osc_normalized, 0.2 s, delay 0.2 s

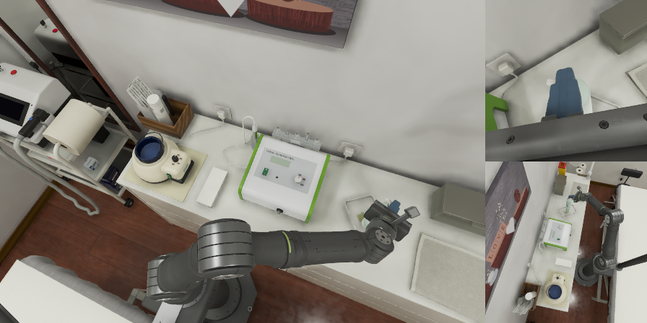R 474 -571 261, 80 -30 -52, -35 -94 1, 0. Camera 77 -306 1114, 39 24 -89, 38 -92 -9

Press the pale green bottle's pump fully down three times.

[0.000, 0.000, 0.102, 0.000, 0.000, 0.000, 0.99]
